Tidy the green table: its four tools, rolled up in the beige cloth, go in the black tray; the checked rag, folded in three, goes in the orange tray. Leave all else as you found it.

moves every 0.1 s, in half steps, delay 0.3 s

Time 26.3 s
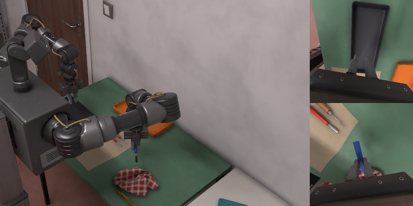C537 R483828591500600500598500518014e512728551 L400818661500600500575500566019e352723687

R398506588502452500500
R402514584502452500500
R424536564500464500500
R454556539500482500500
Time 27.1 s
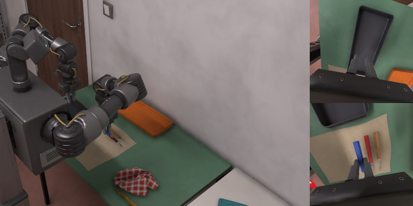C537 R449835620500600499576501565014e483734580 L400818662500600500572500569019e351723687

R500516500500500500506
hold
hold
hold
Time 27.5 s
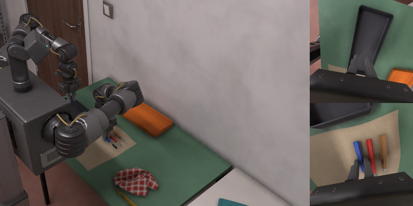C537 R449846621500600500575500566018e481743581 L400818661500600500572500569019e351723687

hold
hold
R500470498
R503438492
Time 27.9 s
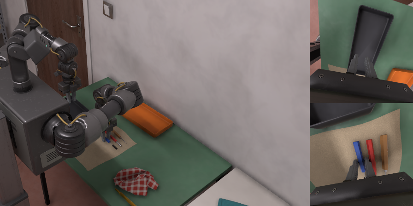C537 R449847620500600500575500566020e481743581 L400818661500600500572500569019e351723687

R508412477
R514408458500500500525e542424474 Le500502500
R525426429498500502500e558434458
R534454400
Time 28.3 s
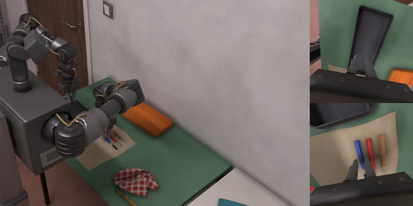C537 R449839620500600500575500566020e484736579 L400818662500600500572500569019e351723687

R540482381496498502500
R542496377496498502500
R542500375496498504500
R540500375496498504500
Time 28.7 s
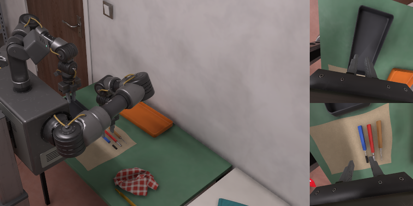C537 R453827607499600500575500566045e494727572 L400818661500600500572500569019e351724687

R540500375496498502500
R542502375494498503500e556498414
R542500375494498503500
R540500377496498502500
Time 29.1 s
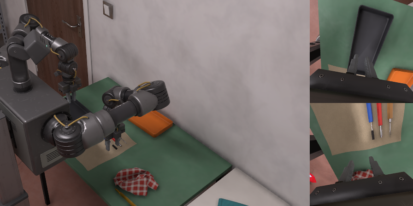C537 R462826580497600499574503567045e511726553 L400818661500600500572500569019e351724687

R540500377496498502500
R540500379496498504500
R531500406
R522500436498498502500e515500428
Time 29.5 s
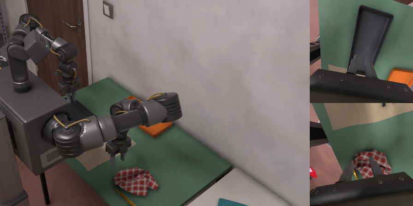C537 R471826555496600496573506568045e522727532 L400818661500600500572500569019e351724687

R516500454e509494449
R514500458e503474466
R512502457498498500500e494436499
R513500465e488420519
